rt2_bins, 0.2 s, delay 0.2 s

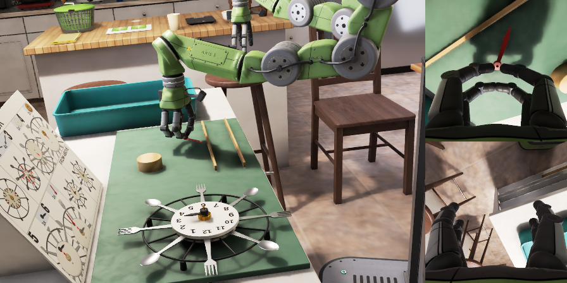R 517 -466 984, 0 0 -100, 0 100 0, 126, tips 18 -74 147, 18 74 147, -18 74 147, -18 -74 147. L 601 128 858, 0 0 -100, 18 98 0, 7, tips 18 13 131, 18 -10 132, -18 -6 129, -18 6 129. Base. Camera 171 1389 1362, 24 -90 -37, -97 -23 -8

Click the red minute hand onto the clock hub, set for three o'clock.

0 128 128 128 128 128 128 0 128 128 128 128 128 128 128 128 128 128 128 128 115 160 147 128 128 112 255 128 128 128 128 128 128 128 128 128 128 128 128 128 128 128
